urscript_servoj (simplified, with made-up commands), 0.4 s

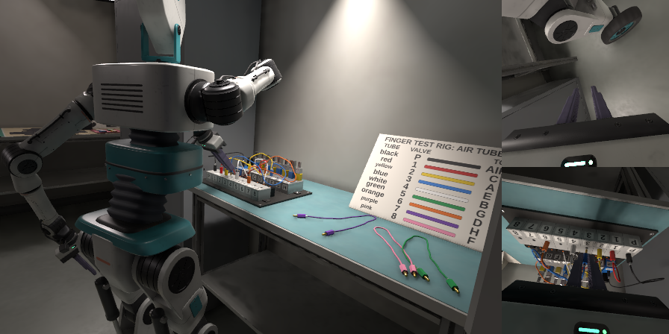R joints 110 -4 -115 123 67 -92 146, 396 -27 947, 65 -21 -73, 30 95 0, 12. L joints -51 17 12 73 113 -27 -31, 64 372 513, 49 -19 -85, -77 36 -52, 30. Torso joints 377. Base. Camera -566 -693 1207, 84 49 -21, 52 -86 5
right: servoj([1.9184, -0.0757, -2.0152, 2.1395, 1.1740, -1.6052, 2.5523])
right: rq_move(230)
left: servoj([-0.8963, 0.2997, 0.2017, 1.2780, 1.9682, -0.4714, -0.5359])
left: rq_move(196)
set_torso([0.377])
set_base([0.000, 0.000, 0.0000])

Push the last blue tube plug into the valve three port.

right: servoj([1.9037, -0.0782, -2.0341, 2.1288, 1.1542, -1.5966, 2.5533])
right: rq_move(255)
left: servoj([-0.8963, 0.2989, 0.2025, 1.2777, 1.9686, -0.4718, -0.5377])
set_base([0.000, 0.000, 0.0003])
